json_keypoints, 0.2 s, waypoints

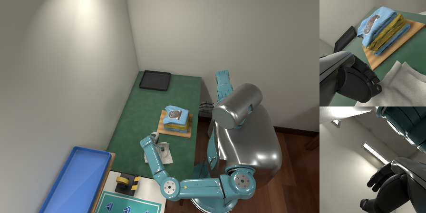R 192 -296 221, 100 -1 -8, 8 1 100, 28, tips 15 25 124, 21 68 125, 4 68 125. L 489 -75 98, 0 0 -100, 8 100 0, 0, tips 17 -42 122, 21 -57 125, 4 -53 123. Base. Camera 356 466 1195, 10 -61 -78, -99 -9 -5
{"right": {"points": [72.8, -295.6, 231.2, 190.4, -296.4, 197.4, 194.4, -296.1, 245.1], "thumb": [15.2, 25.4, 124.2], "index": [21.0, 68.1, 125.4], "middle": [4.0, 68.3, 125.4]}, "left": {"points": [489.4, -75.4, 218.0, 490.0, -65.1, 98.1, 488.5, -85.0, 98.0], "thumb": [17.1, -42.0, 122.4], "index": [20.6, -56.5, 125.1], "middle": [4.2, -53.1, 123.5]}, "base": [0.0, 0.0, 0.000]}

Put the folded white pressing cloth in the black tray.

{"right": {"points": [72.9, -295.8, 231.3, 190.4, -296.6, 197.4, 194.4, -296.3, 245.2], "thumb": [15.1, 25.5, 124.2], "index": [21.1, 68.3, 125.1]}, "left": {"points": [490.2, -76.2, 235.7, 491.3, -66.5, 115.7, 489.7, -86.4, 115.7], "thumb": [17.2, -52.2, 118.1], "index": [20.1, -46.3, 121.1], "middle": [4.4, -52.0, 123.2]}, "base": [0.0, -0.1, 0.000]}
